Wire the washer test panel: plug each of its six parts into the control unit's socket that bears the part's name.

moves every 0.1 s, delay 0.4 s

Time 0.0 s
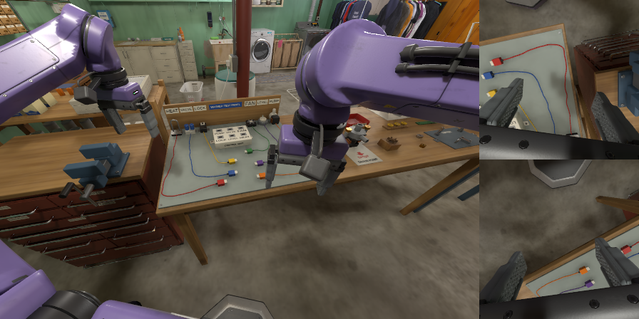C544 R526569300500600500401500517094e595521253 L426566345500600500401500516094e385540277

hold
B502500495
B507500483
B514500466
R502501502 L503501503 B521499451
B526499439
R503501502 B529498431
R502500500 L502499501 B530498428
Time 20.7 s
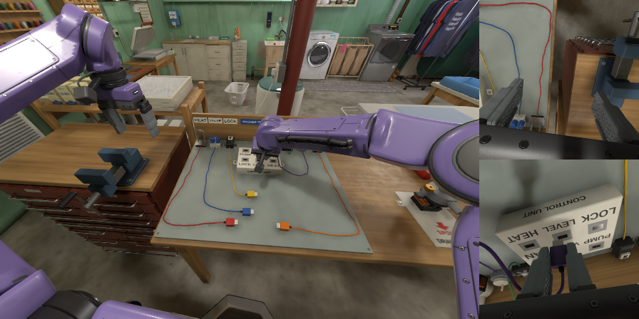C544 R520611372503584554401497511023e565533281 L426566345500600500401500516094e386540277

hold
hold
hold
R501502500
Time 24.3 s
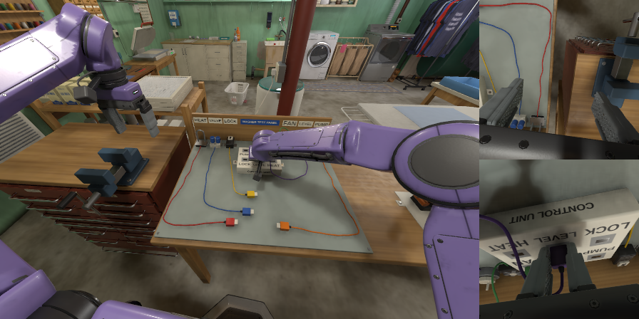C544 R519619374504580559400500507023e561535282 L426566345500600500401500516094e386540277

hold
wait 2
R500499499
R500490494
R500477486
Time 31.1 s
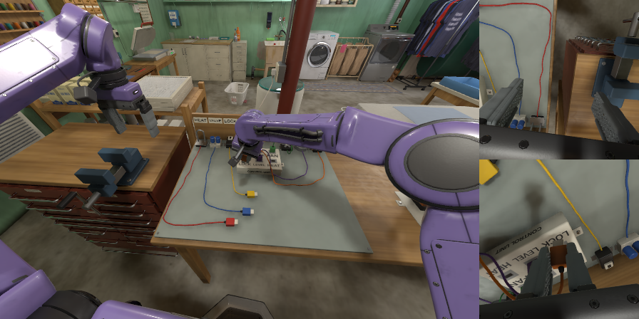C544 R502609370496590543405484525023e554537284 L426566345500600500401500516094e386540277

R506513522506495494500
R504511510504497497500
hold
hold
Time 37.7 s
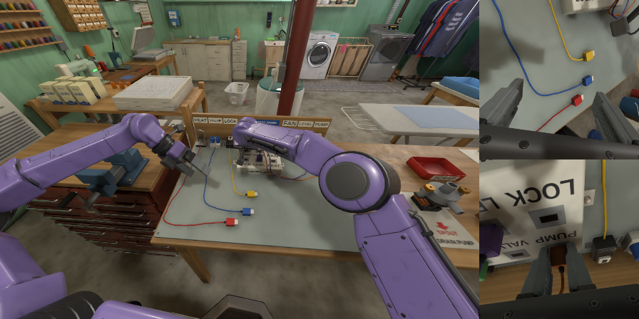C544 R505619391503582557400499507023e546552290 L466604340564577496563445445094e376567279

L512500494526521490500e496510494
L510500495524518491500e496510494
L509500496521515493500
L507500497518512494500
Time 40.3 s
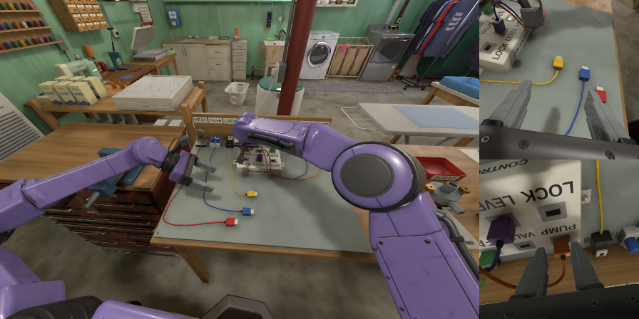C544 R507609384503583556400497509033e552540285 L479608336582557501501500400049e375573279

R550494467473517530500e567511489 L540531501
R550493467473518530500e563515486 L531528500
R550491468473518530500e560519483 L521521500
R550491468473517530500 L515513500
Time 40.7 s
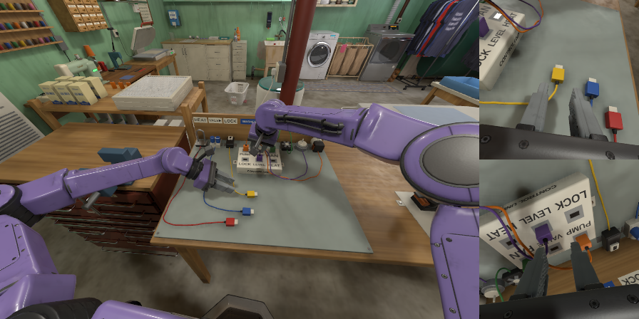C544 R520604372486592536407475528033e573537282 L496618336582558501501500400031e384573291

R550490468473517530500 L509506500
R549489470474517529500 L506503500
R546490473476516527500
R538491478480513522500 L500500500500500500469
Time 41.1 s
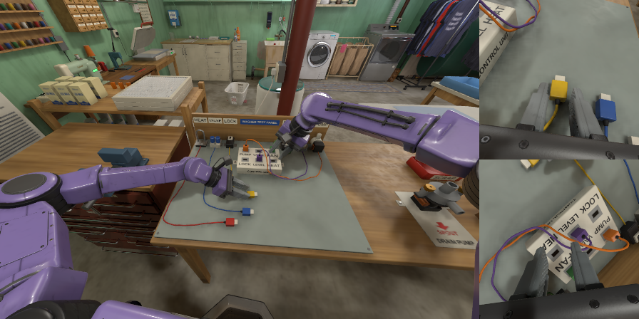C544 R537602361458590513428459556033e594542277 L507627336582558501501500400031e390575298

R524495486487508514500
R511498494494503507500
hold
R502499499498501502500 L499495500501501501500
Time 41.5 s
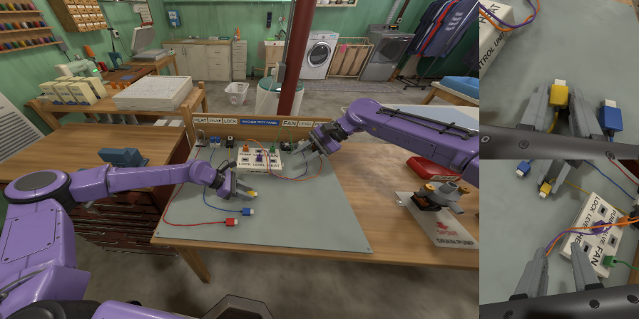C544 R553598352432573500456459580033e608549269 L509628337582558501501500400031e391576299

R508498496496503504500 L500483501504504503500
R512497493494504506500 L500473502508508507500
R510498494 L500470506512512512500
L500474510516516516500
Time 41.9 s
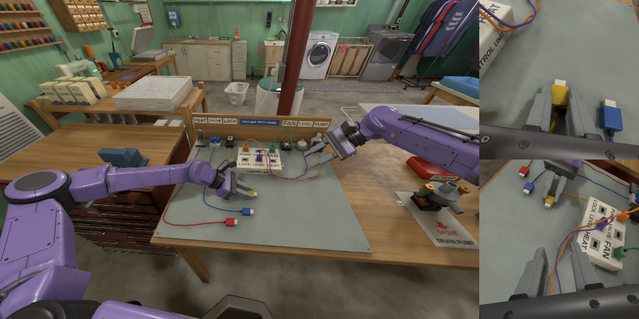C544 R557597349425567498463462585033e611551268 L509628337582558501501500400023e391575299

R501500500499500501500 L499481514520520519500
L498486516522523521500
L498488518524524523500
L499488520524525523500
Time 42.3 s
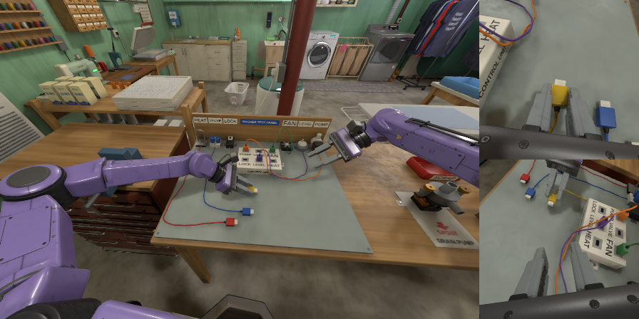C544 R560596348422562497468464588033e612552266 L508620338576565499491510401023e394568301

L499489521525525523500
L498490522524524523500
L497491523525524523500
L497492524524524523500
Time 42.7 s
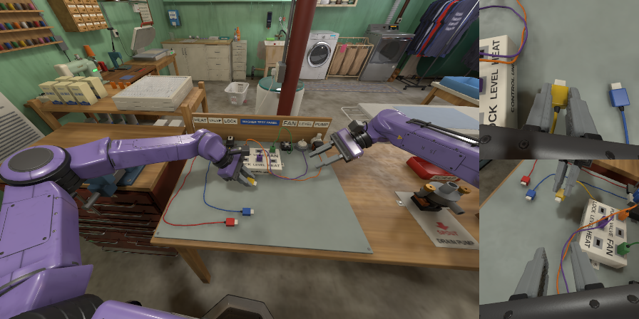C544 R560596348422562497468465588033e612552266 L508615343557582501460528413023e404558305

L497492526525524523500
L496493530524524523500
L495495534525524523500
L494498537524524523500
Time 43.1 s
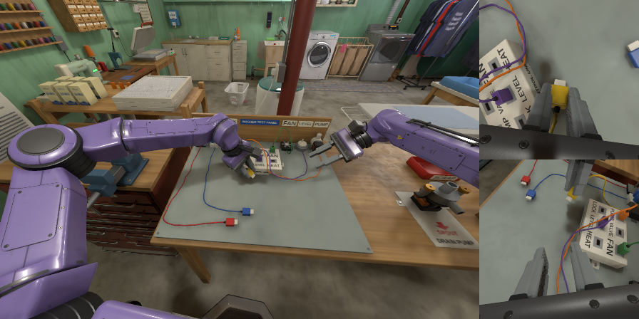C544 R560596348422562497468465588033e612552266 L507612351535593513429535439023e415548306

L494500537523523522500
L495501534521522520500
L496503527518518516500
L497506520514514512500
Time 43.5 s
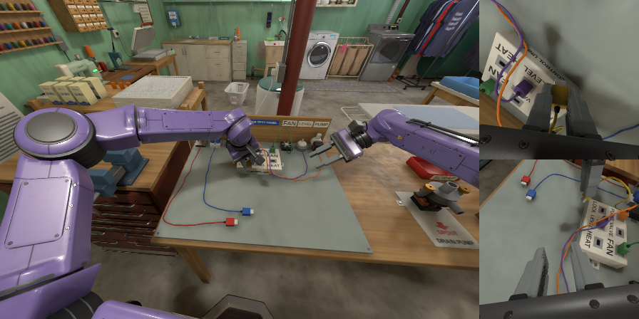C544 R560596348422562497468465588033e612552267 L506610362515593533407525472023e425541305

L498510513510509508500
L499512507506505505500
L500509503
hold
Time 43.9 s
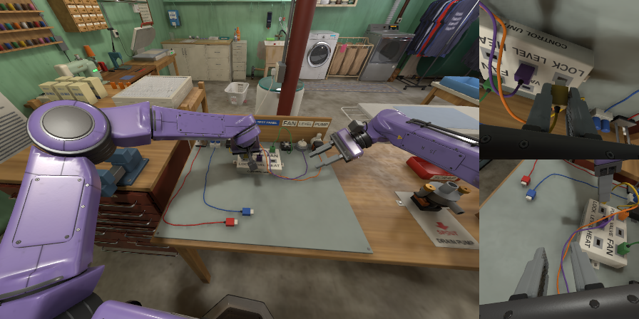C544 R560596348422562497468465588033e612552266 L504611373505585552400506500023e431539305

hold
hold
L499501499
L499503499
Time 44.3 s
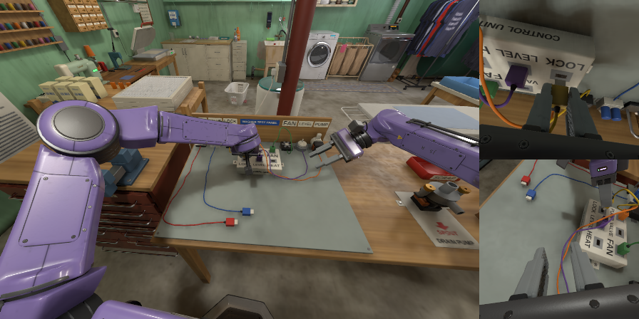C544 R560596348422562497468465588033e612552266 L504614375504582558400500507023e433540306

L499505499
L500506499
L500507499
L500507499
L500507499
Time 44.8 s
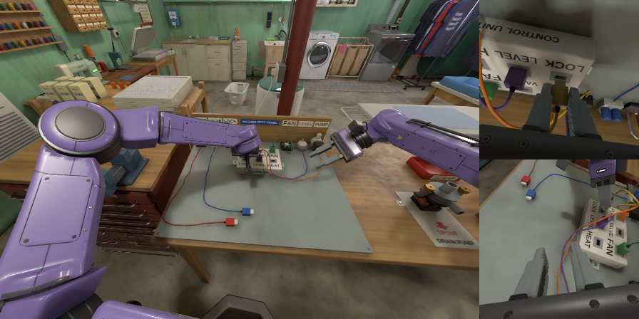C544 R560596348422562497468465588033e612552267 L504614375504582558400500506023e433540306

L500509499499501500500
L500510499
R500500500 L500511499
L500512499
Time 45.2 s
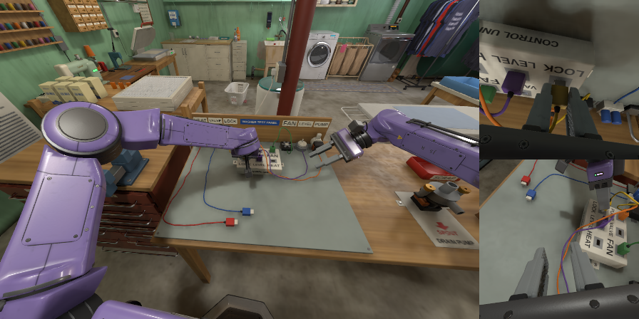C544 R560596348422562497468465588033e612552266 L504616375504581558400500506023e433541306

L500514499
L500516499
L499518499
L499519499
